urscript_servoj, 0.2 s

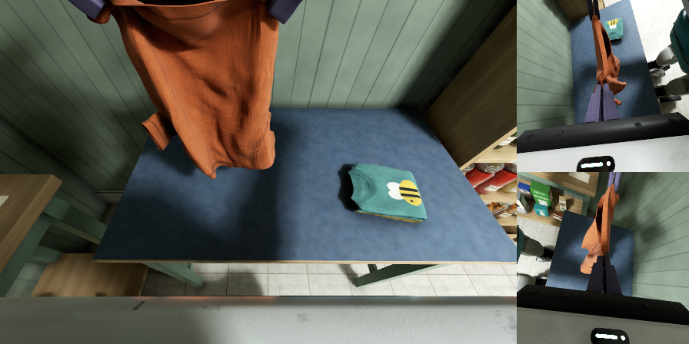R joints 128 39 -85 100 -54 74 -24, 419 -27 411, 21 56 -80, 97 -2 24, 3. L joints 127 59 -85 97 -49 88 -45, 424 184 414, 19 -57 -80, -97 1 -24, 3. Torso joints 321. Base. Head 0 54. Camera 143 0 480, 58 0 -81, 0 -100 0
servoj([2.2254, 0.6849, -1.4895, 1.7468, -0.9499, 1.2995, -0.4222]) # right
rq_move(248) # right
servoj([2.2154, 1.0308, -1.4894, 1.6899, -0.8579, 1.5437, -0.7799]) # left
rq_move(248) # left
set_torso([0.321])
set_base([0.000, 0.000, 0.0000])
set_head([-0.0016, 0.9497])

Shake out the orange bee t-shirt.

servoj([2.2243, 0.6875, -1.4772, 1.7244, -0.9432, 1.3106, -0.4471]) # right
rq_move(253) # right
servoj([2.2205, 1.0170, -1.4798, 1.6696, -0.8548, 1.5473, -0.7789]) # left
rq_move(255) # left
